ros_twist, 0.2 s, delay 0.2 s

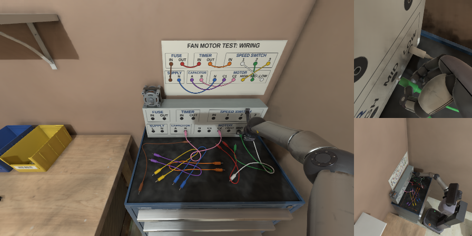R 693 -281 1001, 51 46 -72, 10 -87 -49, 2, tips 15 29 90, 15 48 92, 6 38 53, -8 36 47. Base. Head 6 38. Camera 137 6 1530, 78 8 -61, 10 -100 0

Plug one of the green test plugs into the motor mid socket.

twist: {linear: {x: 0.011, y: 0.001, z: -0.001}, angular: {x: -0.39, y: -0.17, z: -0.08}}
gripper: {position: 0.001}
thumb: {thumb_x: 0.000, thumb_y: 0.000, thumb_z: 0.000}
index: {index_x: 0.000, index_y: 0.000, index_z: 0.000}
middle: {middle_x: 0.000, middle_y: 0.000, middle_z: 0.000}
ring: {ring_x: 0.000, ring_y: 0.000, ring_z: 0.000}
cmd_vel: {linear: {x: 0.000, y: 0.000}, angular: {z: 0.00}}
head: {pan: 0.00, tilt: 0.00}
